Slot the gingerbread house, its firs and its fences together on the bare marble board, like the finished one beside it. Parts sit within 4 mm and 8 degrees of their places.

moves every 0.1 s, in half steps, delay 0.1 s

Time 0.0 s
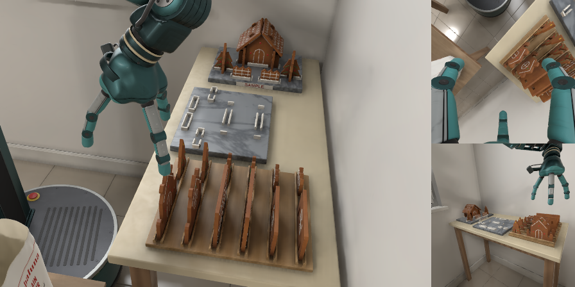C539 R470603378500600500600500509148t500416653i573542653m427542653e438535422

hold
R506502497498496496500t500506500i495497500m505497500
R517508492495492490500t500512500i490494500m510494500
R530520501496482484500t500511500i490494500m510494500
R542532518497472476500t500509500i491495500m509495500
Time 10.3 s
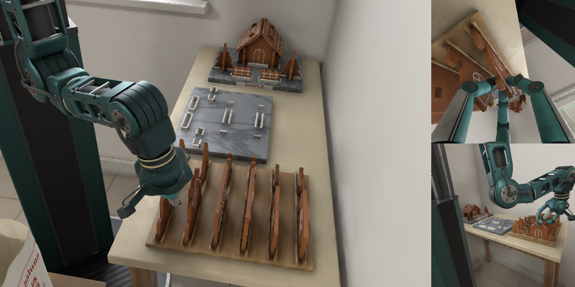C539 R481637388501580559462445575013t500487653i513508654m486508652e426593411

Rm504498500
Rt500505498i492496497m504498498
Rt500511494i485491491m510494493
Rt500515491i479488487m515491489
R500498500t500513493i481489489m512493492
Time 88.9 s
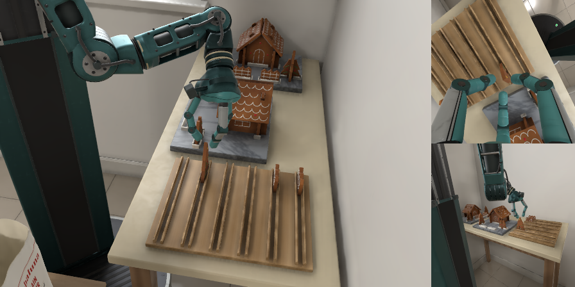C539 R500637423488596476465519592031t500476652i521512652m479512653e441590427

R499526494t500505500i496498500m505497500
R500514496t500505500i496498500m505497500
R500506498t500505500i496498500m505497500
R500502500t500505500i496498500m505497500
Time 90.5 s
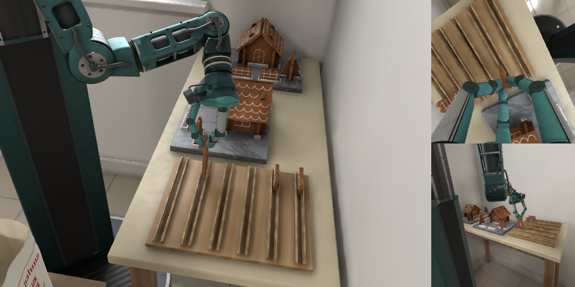C539 R500636423490596475459519589003t500492649i513508652m494504650e438591426

R487436548500412500500
R485450562500406500500
R483462570500404500500
R482474574500404500500
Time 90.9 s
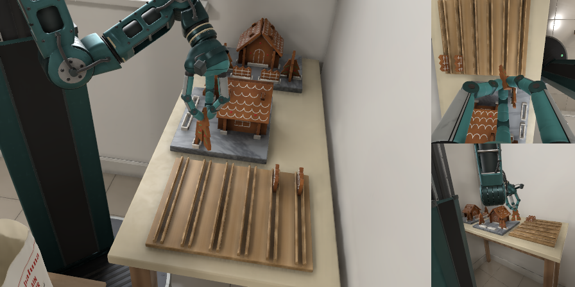C539 R498623432506596474417519552003t500492649i513508652m494504650e428593423

R482480574500406500500
R484490572500412500500
R485500568502424502500
R489514549502448502500
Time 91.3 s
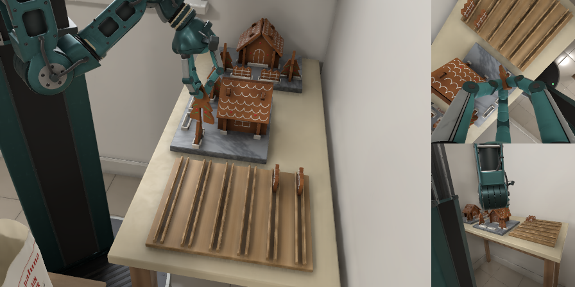C539 R495618449522596483403520483003t500492649i513508652m494504650e418593417

R495522529502472502500
R497520512
hold
hold
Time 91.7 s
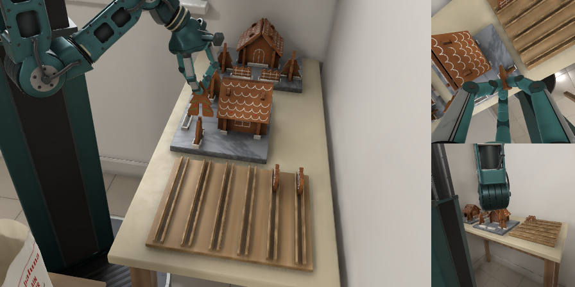C539 R494622455524596488408519466003t500492649i513508652m494504650e417593416

hold
R500506498500500502500
R502512498500500504500
R502522498500500504500
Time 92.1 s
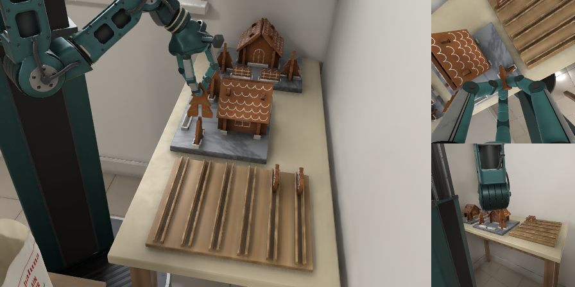C539 R494623454523597488408517466003t500492649i513508652m494504650e416593416

R500528500
R498534500
R500534500
R500528500
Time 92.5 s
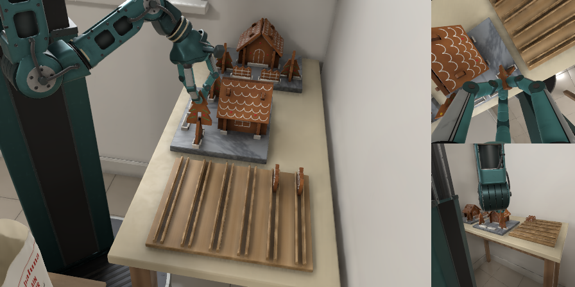C539 R494629454522597488407517466003t500492649i513508652m494504650e416593415

R500522500
R500520500
R500520500
R500524500
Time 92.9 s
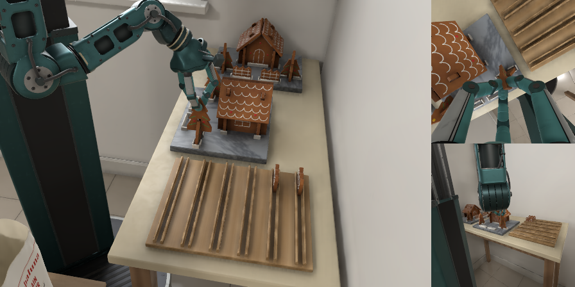C539 R494633454522597488407517466003t500492649i513508652m494504650e415593414

R500528500
R500528500
R500524500
R500518500
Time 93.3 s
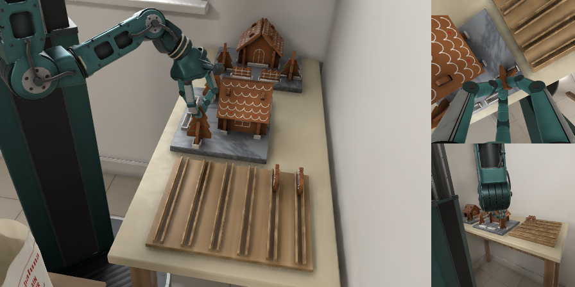C539 R494639454522597488407517466003t500492649i513508652m494504650e414593414

R500510500
hold
hold
hold
